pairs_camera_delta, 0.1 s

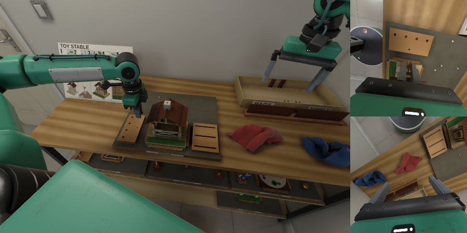R 339 -103 454, 0 69 73, -90 -32 30, 110. L -150 -13 620, 0 69 73, 14 -72 68, 12. Camera 573, 0 -69 -72

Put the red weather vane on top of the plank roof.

R: position x=+0 y=+0 z=+1 | L: position x=+32 y=-26 z=-30 rotation rx=-0.2 ry=+0.0 rz=+0.0 grip=-12
